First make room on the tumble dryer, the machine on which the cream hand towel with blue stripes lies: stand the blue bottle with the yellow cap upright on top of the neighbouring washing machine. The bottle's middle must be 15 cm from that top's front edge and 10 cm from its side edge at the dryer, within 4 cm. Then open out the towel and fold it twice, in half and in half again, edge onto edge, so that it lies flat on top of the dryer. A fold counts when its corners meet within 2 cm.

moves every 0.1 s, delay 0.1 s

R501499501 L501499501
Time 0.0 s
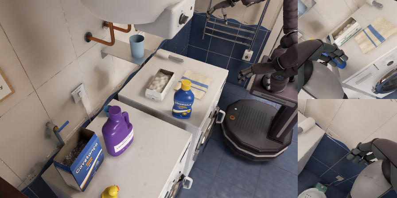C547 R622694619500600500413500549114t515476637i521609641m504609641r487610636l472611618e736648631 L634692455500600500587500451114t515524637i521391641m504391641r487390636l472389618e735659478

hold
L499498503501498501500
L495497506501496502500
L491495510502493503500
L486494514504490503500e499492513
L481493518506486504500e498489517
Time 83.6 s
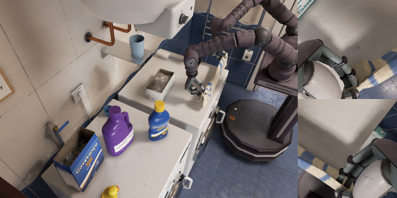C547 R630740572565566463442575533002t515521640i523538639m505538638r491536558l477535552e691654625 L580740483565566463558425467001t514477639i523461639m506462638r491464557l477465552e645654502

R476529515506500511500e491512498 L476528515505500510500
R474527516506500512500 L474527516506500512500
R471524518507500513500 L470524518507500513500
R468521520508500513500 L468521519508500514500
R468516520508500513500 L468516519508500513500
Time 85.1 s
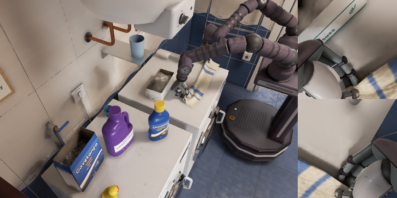C547 R608757584544587476425550543003t515521640i523539639m505539639r491536558l477535552e686661621 L558757496544586475575450457001t514477639i523461639m506462638r491464557l477465552e638664503

R523453488 L523453488
R532451483e525467503 L532450483e531463486
R541455477e528466502 L541455477
R547463474 L547462474
R551469472 L552469471
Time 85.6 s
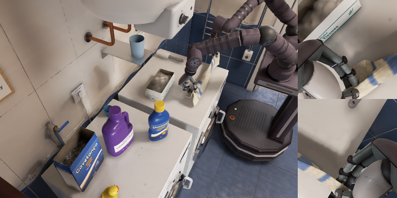C547 R622738577542587475425549543003t515521640i523539639m505539638r491536558l477535552e698645622 L571738488543587475575450457001t514477639i523461639m506462638r491464557l477465552e653647498

R553475471 L553474471
R553481471 L554481470
R552489472 L552489471
R550498473 L550498472
R544509476 L545509476
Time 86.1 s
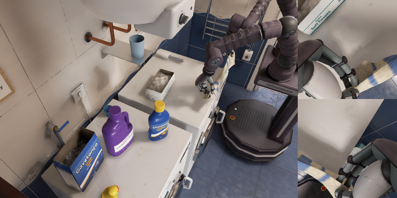C547 R641731566542587475424549543002t515521640i523539639m505539638r491536558l477535552e708635621 L591731477543587475575450457001t514477639i523461639m506462638r491464557l477465552e667637495

R536519480 L537519480
R525527486e498501494 L526527486
R515532492 L515532492
R506533498 L506533498500501500500
R502532501 L502532501
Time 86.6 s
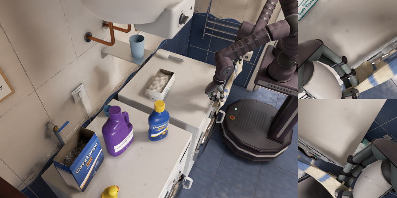C547 R653740559543587475425550543002t515521640i523539639m505539638r491536558l477535552e712633617 L603740470544587475575450457001t514477639i523461639m506462638r491464557l477465552e673633493

R500525502 L500524501
R501515501 L500514501
hold
hold
L502499500
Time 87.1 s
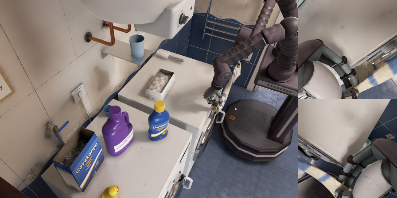C547 R653748559543587475425550543002t515521640i523539639m505539638r491536558l477535552e708635616 L602748470543587475575450457001t514477639i523461639m506462638r491464557l477465552e670636492

hold
hold
hold
hold
hold
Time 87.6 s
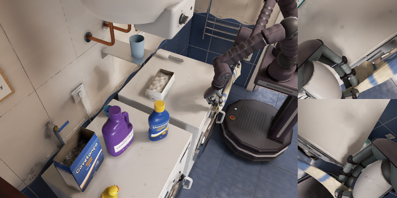C547 R653749559543587475425550543002t515521640i523539639m505539638r491536558l477535552e708635616 L602749470543587475575450457001t514477639i523461639m506462638r491464557l477465552e670636492

hold
hold
hold
hold
hold
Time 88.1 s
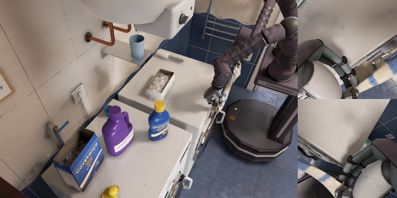C547 R653748559543587475425550543002t515521640i523539639m505539638r491536558l477535552e708635616 L602749470543587475575450457001t514477639i523461639m506462638r491464557l477465552e670636492

hold
hold
hold
hold
R508508496 L508508497
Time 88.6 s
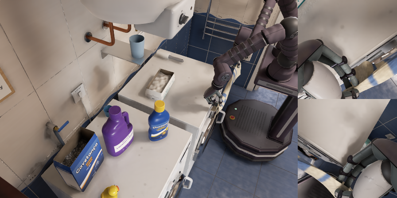C547 R653748559543587475425550543002t515521640i523539639m505539638r491536558l477535552e708635616 L602749470543587475575450457001t514477639i523461639m506462638r491464557l477465552e670636492

R515517493501500499500 L514517493500499500500
R514528494 L514527494
R505530498 L505530498
R493523506 L493522505
R483510511 L483509510
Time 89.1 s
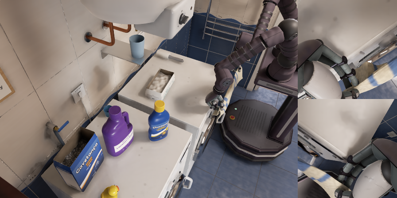C547 R656757557544586476425550543002t515521640i523539639m505539638r491536558l477535552e705637612 L605757468544587476575450457001t514477639i523461639m506462638r491464557l477465552e668638491

R479497514 L479496513
R478489515e494506512 L478489514
R477488515e494506513 L477488515
R475490516 L474489516
R472493517 L471492517
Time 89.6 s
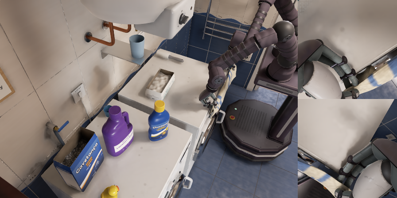C547 R645756563544586475425550543002t515521640i523539639m505539638r491536558l477535552e701641616 L595756474544587475575450457001t514477639i523461639m506462638r491464557l477465552e662641492

R469496519 L468495519
R466498521 L466497520
R464500522 L464499522
R462501524 L462500522500500501500
R461502524 L460502523
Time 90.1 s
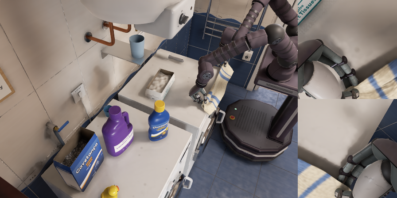C547 R632755571544586476425550543002t515521639i523539639m505539639r491536558l477535552e697645619 L582755482544586475575450457001t514477639i523461639m506462638r491464557l477465552e655646495

R460502525 L460502523
R461503524e481526508 L460502524
R463503523 L463502522
R467502520 L467502520
R478501514500500501500 L478501513
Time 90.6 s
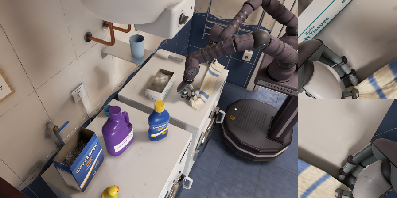C547 R614757581544586475425550543002t515521639i523539640m505539639r491536558l477535552e688657622 L563757492544587476575450457001t514477639i523461639m506462638r491464557l477465552e642659501

R490500507
L498498502
hold
R501499501
hold
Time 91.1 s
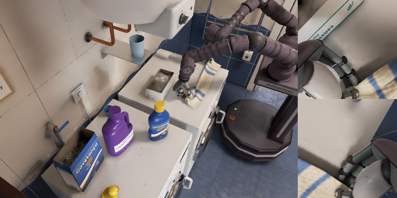C547 R611757583543587475425550543002t515521639i523539640m505539639r491536558l477535552e687659622 L560757494543587476576450457001t514477639i523461639m506462638r491464557l477465552e640661502

R501499501 Lt503478494i497505497m499505496r500500501
Lt502491498i501490501m500489501r500502505l501502504
Lt501507500i503474502m500476502r500504508l501503507
Lt500514501i501476501m500472502r500502507l501502506
Lt500517501i499480499m500479501r500501507l500501506
